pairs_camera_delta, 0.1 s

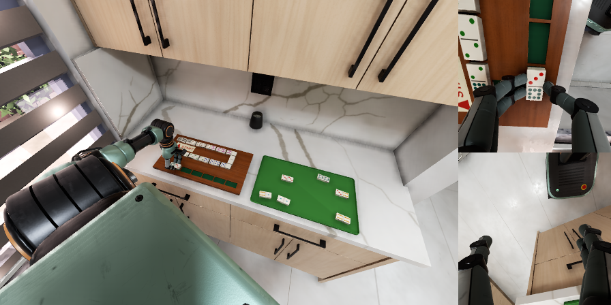R 322 519 431, 8 69 72, -73 -46 52, 126, tips 0 -75 146, 12 74 147, -12 74 147. L -268 58 921, -1 65 76, -31 72 -62, 23, tips 0 21 146, 12 -18 147, -12 -19 146. Base. Head 40 50. Camera 783, 0 -65 -76

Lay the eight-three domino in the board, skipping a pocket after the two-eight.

R: position x=+0 y=+0 z=+0 rotation rx=+0.0 ry=-0.1 rz=+0.1 index index_x=+0 index_y=+0 index_z=+0 middle middle_x=+0 middle_y=+0 middle_z=+0 | L: position x=+0 y=+3 z=+4 rotation rx=-0.1 ry=-1.5 rz=+0.6 grip=-15 thumb thumb_x=+0 thumb_y=-8 thumb_z=-3 index index_x=+0 index_y=+8 index_z=-3 middle middle_x=+0 middle_y=+4 middle_z=-1 | base forward=+0 left=+0 turn_left=+0.0 | head pan=-0.1 tilt=+0.0
